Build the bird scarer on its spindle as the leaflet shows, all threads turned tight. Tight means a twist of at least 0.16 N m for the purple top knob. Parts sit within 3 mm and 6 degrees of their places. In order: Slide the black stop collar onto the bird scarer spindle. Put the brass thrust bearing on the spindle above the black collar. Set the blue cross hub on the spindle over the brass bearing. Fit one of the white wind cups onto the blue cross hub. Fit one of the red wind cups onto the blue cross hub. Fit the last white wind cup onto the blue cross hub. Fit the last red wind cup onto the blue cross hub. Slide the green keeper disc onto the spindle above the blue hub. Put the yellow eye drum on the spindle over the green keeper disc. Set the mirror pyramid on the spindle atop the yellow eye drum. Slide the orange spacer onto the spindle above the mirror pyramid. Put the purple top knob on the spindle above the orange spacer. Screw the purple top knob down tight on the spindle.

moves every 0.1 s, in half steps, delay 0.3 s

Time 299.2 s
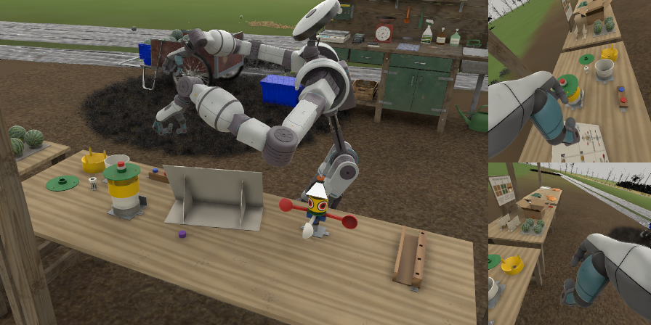C527 R401659828476593471424500565020t524530633i525587635m508554593e518638899 L424680666509598515599489509022t524472633i525413635m508446591e534660598

L512566384496518507500
L519584396494520506500
L523596408495520504500
L524608421495520504500
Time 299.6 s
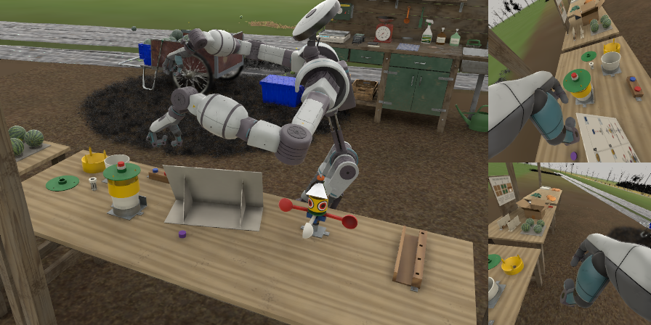C527 R401659827476593472424500565020t524530633i525587635m508554593e518638899 L423686642509599511600491497023t524472633i525411635m508446593e545656592

L527614432496520507500
L529622443496520507500
L533624452496520507500
L531628463496520507500
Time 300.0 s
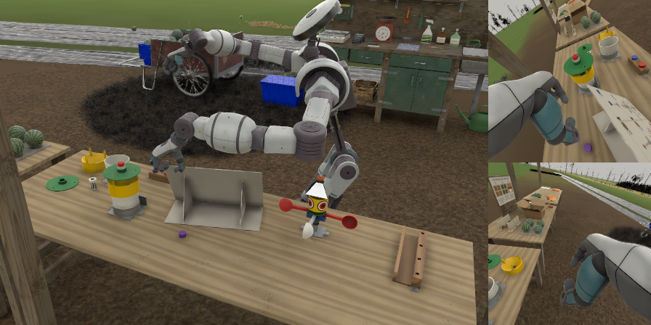C527 R401659828476593471424500565020t524530633i525587635m508554593e518638900 L428706624507600506598494483023t524472633i525411635m508446593e558650587

L530630472497520505500
L526634481497518505500e495526504
L523632486497516505500
L515618491497514505500
